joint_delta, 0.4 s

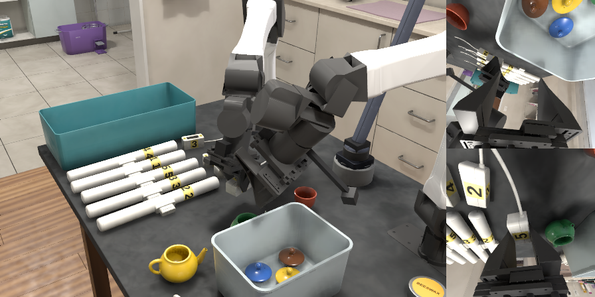R joints 47 19 96 53 97 28, 314 -34 58, 24 7 -97, -31 95 -1, 29. L joints 19 -3 103 55 60 -40, 349 137 153, 18 -58 -79, 92 39 -8, 75. Camera 771 695 629, -43 -76 -49, -87 49 0

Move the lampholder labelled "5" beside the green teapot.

R502523533436502505490 L501500500500500501500
